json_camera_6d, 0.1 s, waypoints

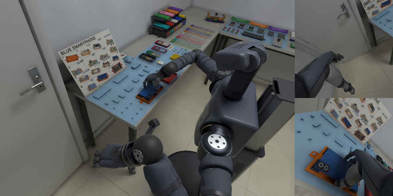R 21 -60 1170, -6 72 69, -84 -41 35, 52, tips 15 1 125, 15 90 125, 7 45 63, -10 43 56, -22 42 51. L -102 223 597, -6 72 69, 93 30 -23, 96, tips 15 12 123, 21 -106 124, 4 -106 125, -13 -107 122, -28 -104 102. Base. Camera 800, 7 -72 -69
{"right": {"position": [0.021, -0.060, 1.170], "rotation": [-0.533, 0.565, -0.630, -0.844, -0.409, 0.347], "gripper": 0.052, "thumb": [0.015, 0.001, 0.125], "index": [0.015, 0.090, 0.125], "middle": [0.007, 0.045, 0.063], "ring": [-0.010, 0.043, 0.056], "little": [-0.022, 0.042, 0.051]}, "left": {"position": [-0.102, 0.223, 0.597], "rotation": [0.373, -0.627, 0.684, 0.925, 0.303, -0.228], "gripper": 0.096, "thumb": [0.015, 0.012, 0.123], "index": [0.021, -0.106, 0.124], "middle": [0.004, -0.106, 0.125], "ring": [-0.013, -0.107, 0.122], "little": [-0.028, -0.104, 0.102]}, "base": [0.000, 0.000, 0.000]}

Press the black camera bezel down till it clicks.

{"right": {"position": [0.021, -0.060, 1.170], "rotation": [-0.526, 0.569, -0.633, -0.849, -0.403, 0.343], "gripper": 0.038, "thumb": [0.016, 0.001, 0.125], "index": [0.016, 0.090, 0.125], "middle": [0.007, 0.044, 0.063], "ring": [-0.010, 0.043, 0.056], "little": [-0.021, 0.042, 0.051]}, "left": {"position": [-0.102, 0.223, 0.597], "rotation": [0.373, -0.627, 0.684, 0.925, 0.303, -0.227], "gripper": 0.096, "thumb": [0.015, 0.012, 0.123], "index": [0.021, -0.106, 0.124], "middle": [0.004, -0.106, 0.125], "ring": [-0.013, -0.107, 0.122], "little": [-0.028, -0.104, 0.102]}, "base": [0.000, 0.000, 0.000]}
